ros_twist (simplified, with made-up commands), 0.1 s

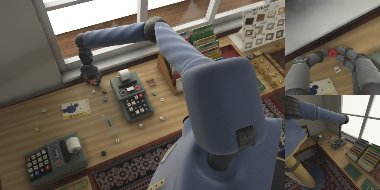R 819 -524 23, 0 0 -100, -94 -34 0, 28, tips 0 -26 177, 15 24 178, -15 24 178. Base. Camera 140 209 1357, 21 -50 -84, -90 -44 3

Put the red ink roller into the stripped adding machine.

twist: {linear: {x: 0.000, y: 0.000, z: 0.000}, angular: {x: 0.00, y: 0.00, z: 0.00}}
gripper: {position: 0.021}
thumb: {thumb_x: 0.000, thumb_y: 0.056, thumb_z: -0.005}
index: {index_x: 0.000, index_y: -0.052, index_z: -0.001}
middle: {middle_x: 0.000, middle_y: -0.047, middle_z: 0.000}
cmd_vel: {linear: {x: 0.000, y: 0.000}, angular: {z: 0.00}}
